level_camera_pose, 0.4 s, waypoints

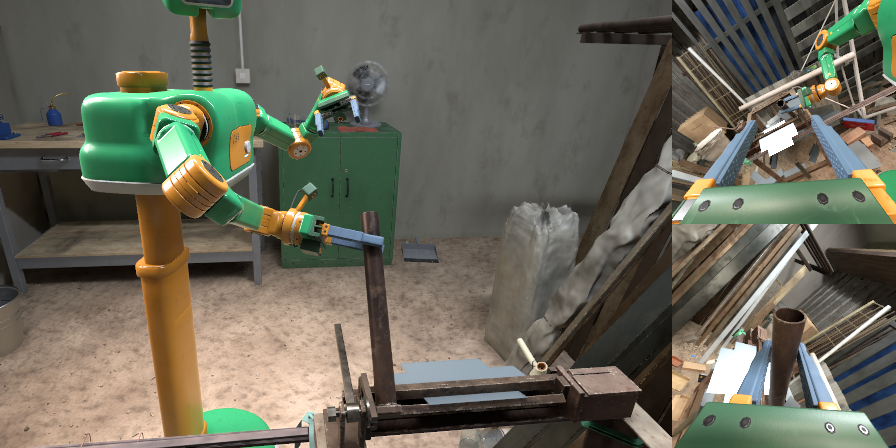R 80 315 712, 96 10 -25, -13 -64 -76, 35. L 9 147 1029, 7 28 -96, -93 38 4, 80. Camera 554, 1 36 93, 100 -2 0
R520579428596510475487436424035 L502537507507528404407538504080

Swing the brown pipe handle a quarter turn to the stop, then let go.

R518590440597502474487419443000 L501536507507528404408538504080
